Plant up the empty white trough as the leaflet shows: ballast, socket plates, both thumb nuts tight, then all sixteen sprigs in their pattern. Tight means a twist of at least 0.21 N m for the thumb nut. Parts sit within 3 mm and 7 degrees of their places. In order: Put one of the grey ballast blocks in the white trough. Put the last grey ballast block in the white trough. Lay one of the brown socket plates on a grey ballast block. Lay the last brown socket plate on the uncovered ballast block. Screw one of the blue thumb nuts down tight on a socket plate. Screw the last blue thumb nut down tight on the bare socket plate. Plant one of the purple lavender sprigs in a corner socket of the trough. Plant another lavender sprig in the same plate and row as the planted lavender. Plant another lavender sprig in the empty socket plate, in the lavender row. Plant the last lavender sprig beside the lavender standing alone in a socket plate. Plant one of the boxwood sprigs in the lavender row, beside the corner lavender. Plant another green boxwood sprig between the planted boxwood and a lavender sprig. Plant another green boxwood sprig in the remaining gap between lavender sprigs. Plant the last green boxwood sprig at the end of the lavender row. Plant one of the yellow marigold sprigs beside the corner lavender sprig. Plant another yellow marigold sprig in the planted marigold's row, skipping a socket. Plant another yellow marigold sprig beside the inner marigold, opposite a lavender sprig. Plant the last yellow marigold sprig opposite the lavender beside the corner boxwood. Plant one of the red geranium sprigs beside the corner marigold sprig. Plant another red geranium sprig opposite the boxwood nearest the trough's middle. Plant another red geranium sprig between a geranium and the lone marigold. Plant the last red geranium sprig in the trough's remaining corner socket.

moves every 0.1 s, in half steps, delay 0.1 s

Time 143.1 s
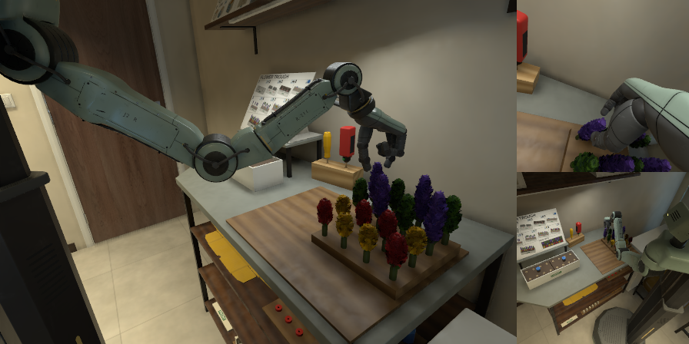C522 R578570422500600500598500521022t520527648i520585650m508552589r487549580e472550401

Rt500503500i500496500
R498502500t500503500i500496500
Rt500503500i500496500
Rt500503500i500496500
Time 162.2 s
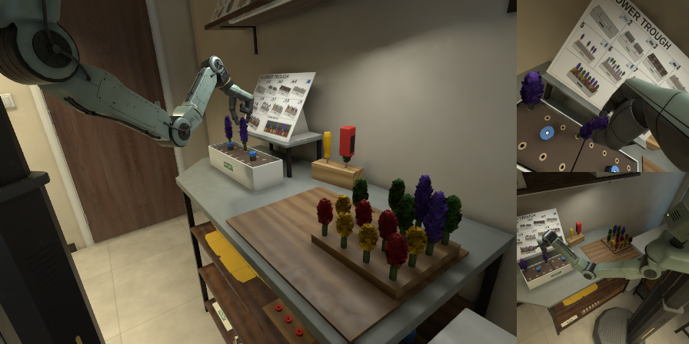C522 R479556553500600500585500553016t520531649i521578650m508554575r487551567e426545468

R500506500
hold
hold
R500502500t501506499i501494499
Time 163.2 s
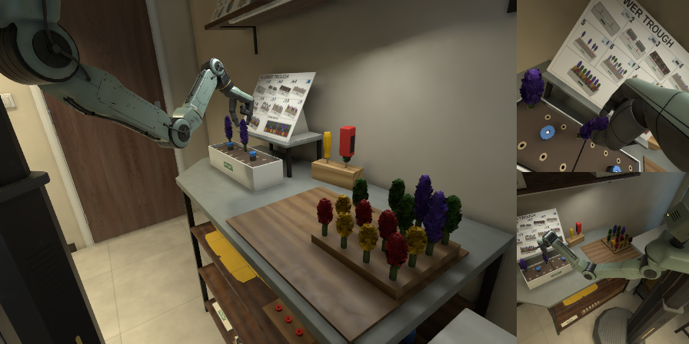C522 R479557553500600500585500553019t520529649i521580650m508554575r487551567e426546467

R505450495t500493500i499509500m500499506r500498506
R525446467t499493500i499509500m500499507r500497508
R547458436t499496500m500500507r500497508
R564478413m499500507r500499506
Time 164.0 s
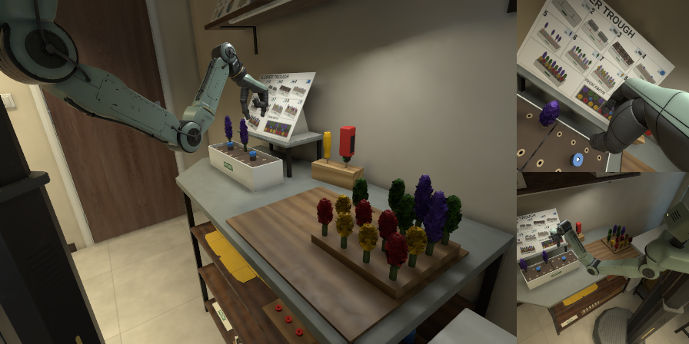C522 R496546530500600501585500553032t519521649i520591650m508552588r487548579e438548458

R573510401
R575510400
R573510401
R571510401
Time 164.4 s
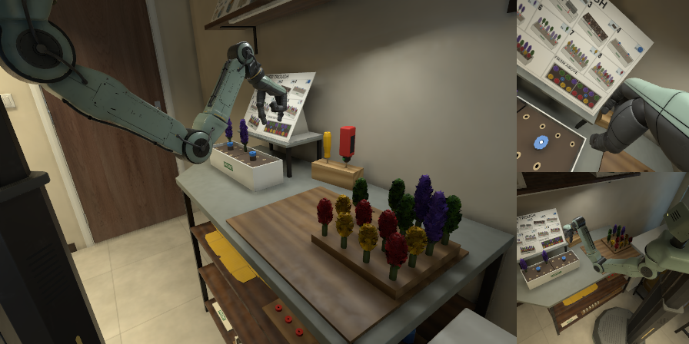C522 R515548504500600501585500553031t519522649i520591650m508552589r487548580e450554442

R573510401
R573510401
R573510401
R573510401
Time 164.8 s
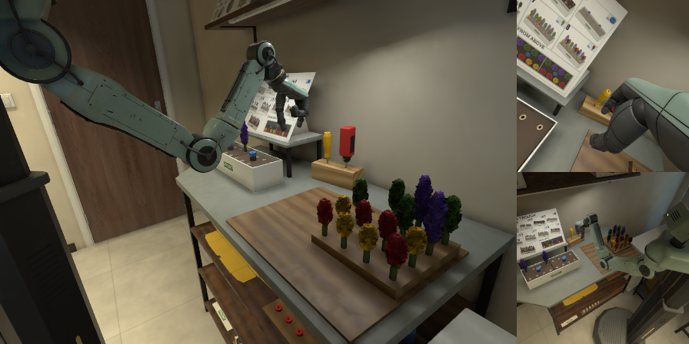C522 R531550482499600500585500553031t519522649i520591650m508552589r487548580e458555429

R573510401500500498500
R571510401
R571510401
R573510401
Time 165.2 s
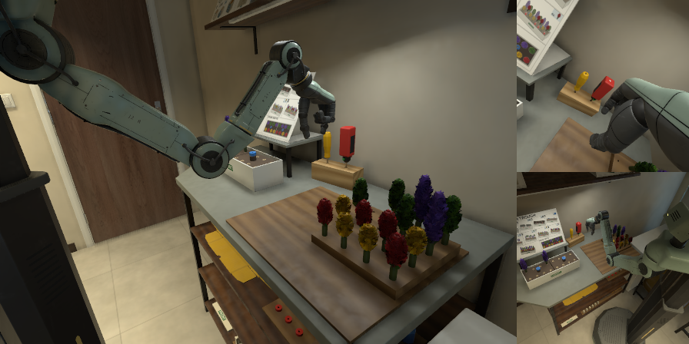C522 R545553462500600500585500553031t519522649i520591650m508552589r487548580e464554419

R573510401
R571510401
R571510401
R573508401
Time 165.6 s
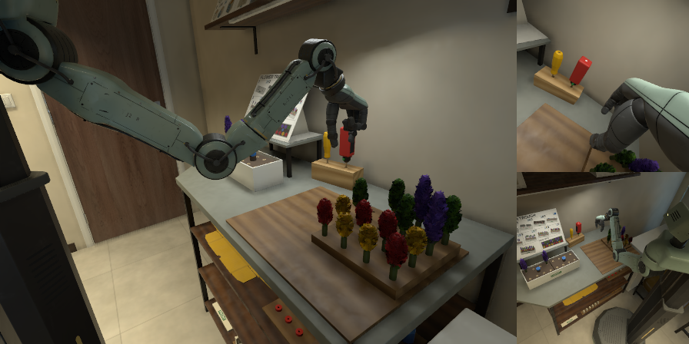C522 R563555437500600500585500553031t519522649i520591650m508552589r487548580e473548403

R573510401
R571510401
R570510403
R565508411
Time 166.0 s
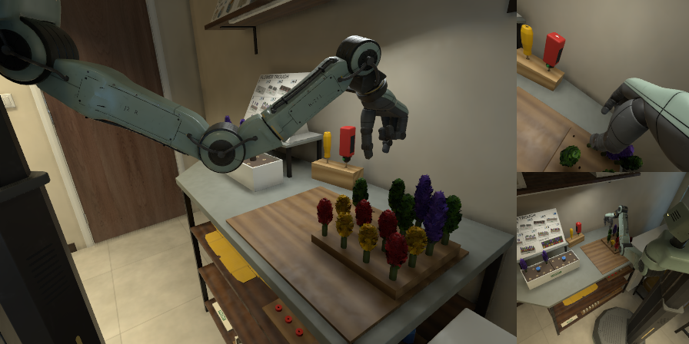C522 R580558414499600500585501553031t519522649i520591650m508552589r487548580e481537391

R559506418
R550506433
R540504450
R524502470
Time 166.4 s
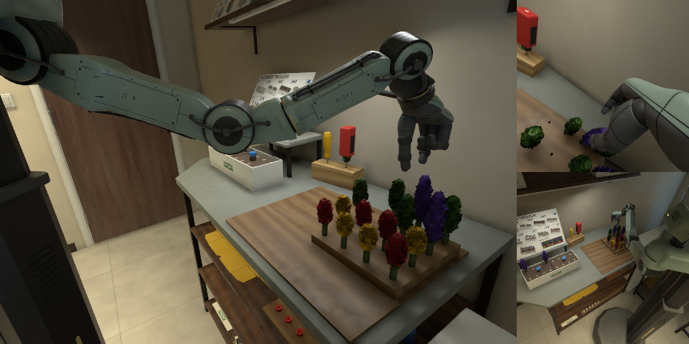C522 R592560397499600500585501553031t519522649i520591650m508552589r487548580e487523383

hold
hold
hold
hold
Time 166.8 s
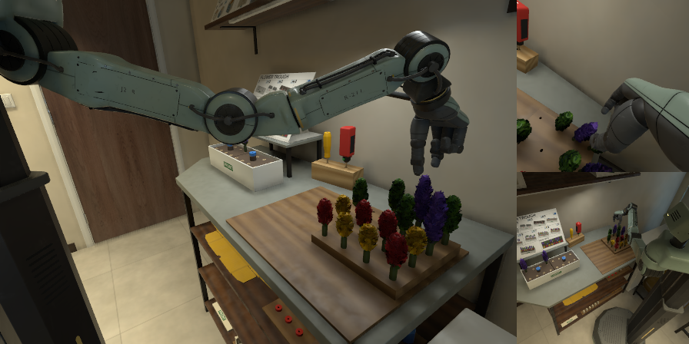C522 R594560395500600500585500553031t519522649i520591650m508552589r487548580e488523382

R500518500t500503500i500496500
R500536500t500505500i500494500
R500542500t500506500i500494500
R500538500t500505500i500493500
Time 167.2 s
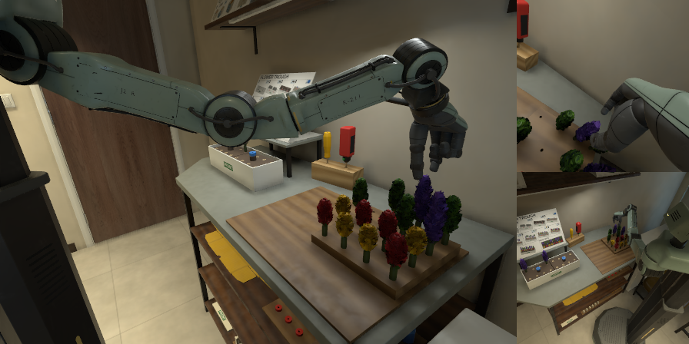C522 R594565395500600500585500553025t520525649i520587650m508552589r487548580e487525382

R500528500t500505500i501493500
R500518500t500505500i501493500
R500508500t500505500i501493500
Rt500502499i500496499
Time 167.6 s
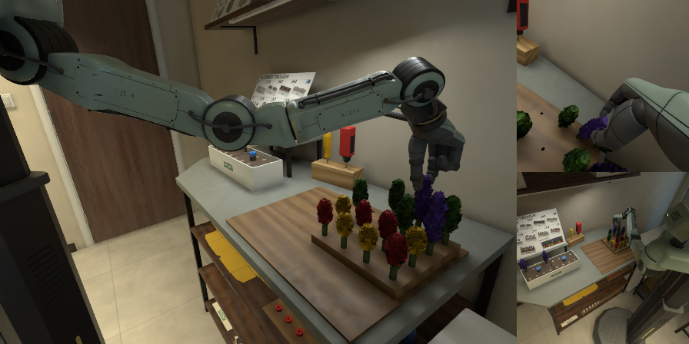C522 R594570395500600500585500553017t520530649i521580651m508552589r487548580e486526382

Rt501507498i501492498m500500498r500501498
Rt501512497i501488496m500500496r500500496
Rt501514497i502487497
Rt501515497m500500496r500500496
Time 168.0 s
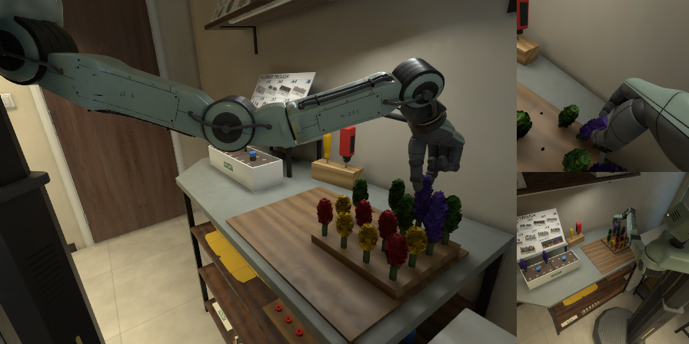C522 R594570395500600500585500553016t520530649i521578650m508552586r487548577e486526382

R500498500i502487497m500500496r500500497
R500476500t501514497m500500496r500500497
R500450500m500500496r500501497
R500428500
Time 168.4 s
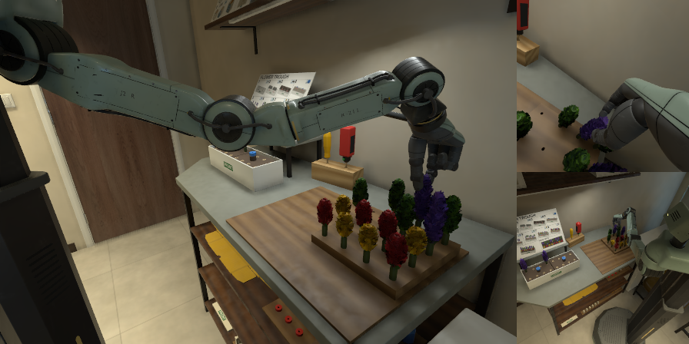C522 R594569395500600500585500553015t520531649i521578651m508552582r487548574e486526382

R498418500m500500496r500501497
R495402505
R492386510m500501497r500501497
R485382522
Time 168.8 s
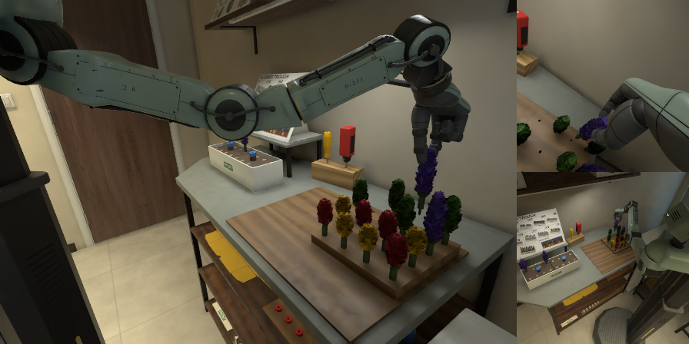C522 R594547395501600500585499553015t520531649i521578651m508553577r487550570e490517383

R474386537
R458402557500500500500r500501499
R444422575
R434448587500500500500
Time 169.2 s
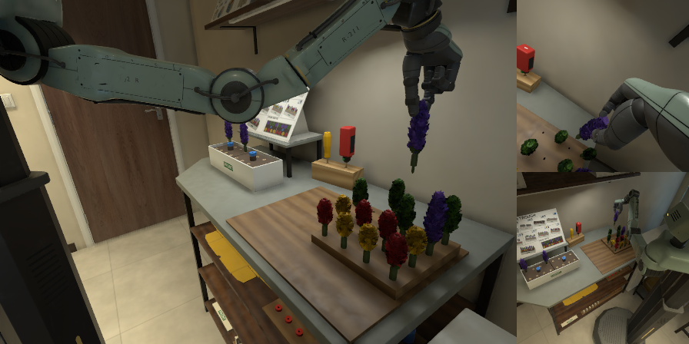C522 R588525403502600500585499553016t520531649i521578651m508553576r487551568e491514386

R428472597501498498500
R427494599
R425508600502500500500
R425516600502500500500
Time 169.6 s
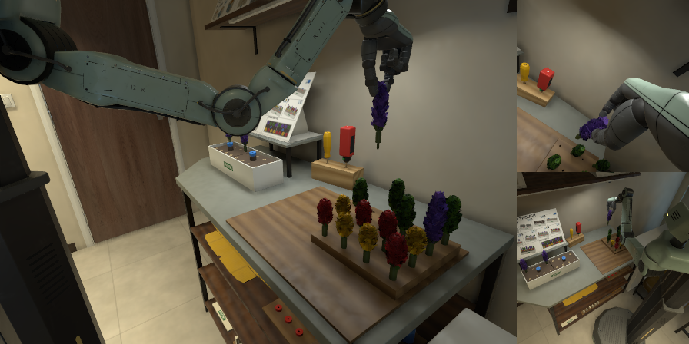C522 R573518423504600501585496553016t520531649i521578651m508553576r487551567e488523398

R423520600502498500500
R423520600501498498500
R425522600503500497500
R425522600
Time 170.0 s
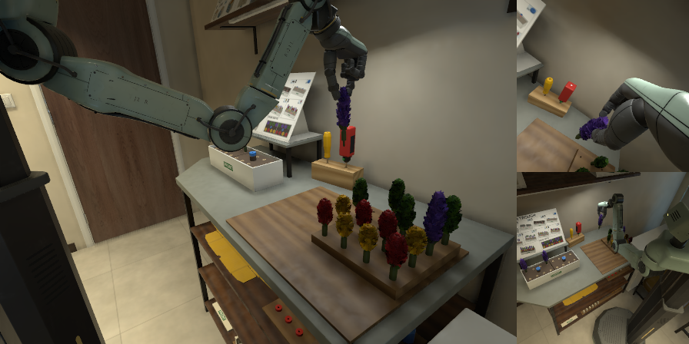C522 R554522448508600502584492553016t520531649i521578651m508553576r487551567e477538416

R425520600502498500500
R425518600502498500500
R424520598504500501500
R426520597
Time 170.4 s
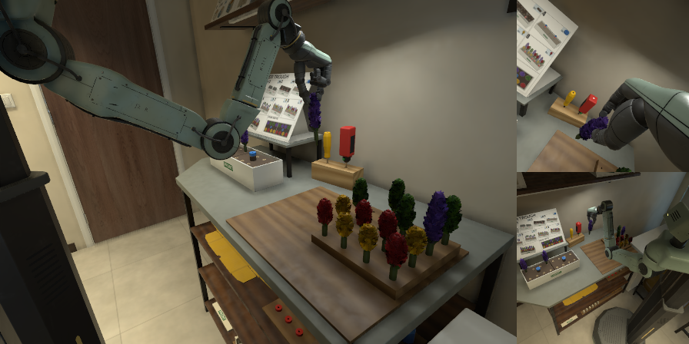C522 R537526470509600505584490553016t520531649i521578651m508553576r487551567e467546429

R426518597
R426518597501498504500
R426518597
R428518597499500504500
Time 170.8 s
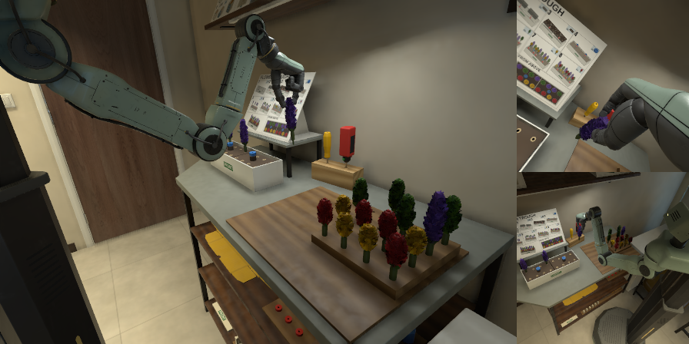C522 R523530490508600506584490553016t520531649i521578651m508553576r487551567e458548439

R428520597499500504500
R426522597499500504500
R428526595499500504500
R431530592499498504500
